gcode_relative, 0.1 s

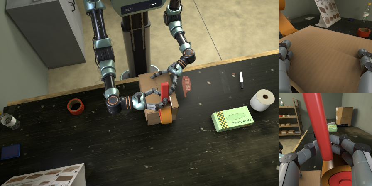R 645 -34 393, 11 99 -3, 99 -11 2, 16, tips 0 -17 146, 12 14 146, -12 18 146. L 469 19 208, 46 -86 -23, -89 -46 -7, 126, tips 0 74 146, 12 -74 147, -12 -74 147. Base. Camera 1082 -213 1318, -47 7 -88, 25 97 -5

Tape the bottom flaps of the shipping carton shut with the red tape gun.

T1 G91 G1 X-10.9 Y0.6 Z1.6 A-0.3 B-1.4 C0.8 S1.6
